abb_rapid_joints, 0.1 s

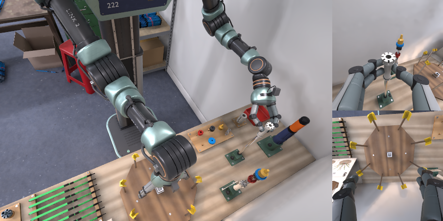R joints 41 -15 61 -11 -103 -83, 611 -110 1038, 0 0 -100, 0 100 0, 126, tips 0 -75 146, 12 74 147, -12 74 147. L joints -3 31 98 66 -34 51, 601 305 1074, 83 -39 -39, -42 -91 0, 11, tips 0 15 145, 12 -13 146, -12 -13 146. Torso joints 897. Base. Camera 709 -212 1633, -47 32 -82, 44 89 9
T_ROB_R: MoveAbsJ [41.3,-14.7,60.6,-11.3,-102.7,-82.6], vmax, fine, tool0;
T_ROB_R: g_MoveTo 126.1;
T_ROB_R: Set_thumb [0.0,-74.9,145.6];
T_ROB_R: Set_index [11.5,73.6,146.7];
T_ROB_R: Set_middle [-11.5,73.6,146.7];
T_ROB_L: MoveAbsJ [-3.0,31.0,98.4,66.5,-33.9,50.8], vmax, fine, tool0;
T_ROB_L: g_MoveTo 11.0;
T_ROB_L: Set_thumb [0.0,14.9,145.3];
T_ROB_L: Set_index [11.5,-13.0,146.4];
T_ROB_L: Set_middle [-11.5,-13.4,146.4];
Set_torso [897.2];
Set_base [0.0,0.0,0.0];

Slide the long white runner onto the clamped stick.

T_ROB_L: MoveAbsJ [-2.6,28.0,93.0,70.7,-32.5,42.1], vmax, fine, tool0;
T_ROB_L: g_MoveTo 0.0;
T_ROB_L: Set_thumb [0.0,5.6,141.8];
T_ROB_L: Set_index [11.5,-5.2,143.6];
T_ROB_L: Set_middle [-11.5,-5.4,143.5];
Set_base [-0.2,-0.2,0.0];
